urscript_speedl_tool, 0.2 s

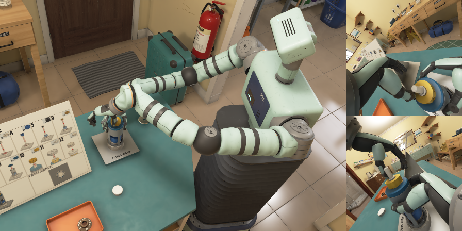R -77 981 734, 19 27 -94, -98 -1 -20, 52, tips 13 8 104, 18 72 105, 3 73 106. L -121 933 717, 0 100 0, 100 0 -1, 56, tips 9 -3 104, 18 -71 106, 4 -72 105. Base. Camera 1105, 11 76 64, 99 -15 0

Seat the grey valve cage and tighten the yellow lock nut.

speedl(in_tool([-0.002, 0.002, -0.001, 0.00, 0.00, 0.00]), a=5) # right
rq_move(138) # right
set_thumb([0.000, 0.000, 0.000]) # right
set_index([0.000, 0.000, 0.000]) # right
set_middle([0.000, 0.000, 0.000]) # right
speedl(in_tool([0.083, -0.031, 0.000, 0.00, 0.00, 0.00]), a=5) # left
rq_move(100) # left
set_thumb([0.004, -0.010, 0.002]) # left
set_index([0.000, 0.000, 0.000]) # left
set_middle([0.000, 0.000, 0.000]) # left
set_base([0.000, 0.000, 0.00])
